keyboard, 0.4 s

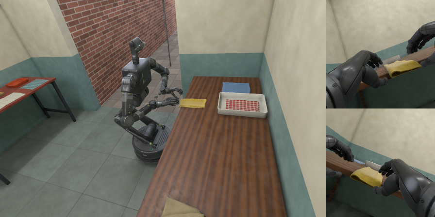R -6 958 1407, 81 57 14, 58 -79 -18, 47, tips 15 16 125, 21 78 125, 4 78 125, -13 79 122, -28 81 109. L 36 961 1532, 62 48 -62, -50 85 16, 47, tips 15 -16 124, 21 -78 125, 4 -78 125, -12 -79 122, -27 -80 109. Base. Camera 986, -8 58 81, 99 13 0

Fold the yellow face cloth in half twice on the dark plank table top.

R> d1 f19 s1 k3 l10 x1 L> a6 f14 s20 k2 l7 x1
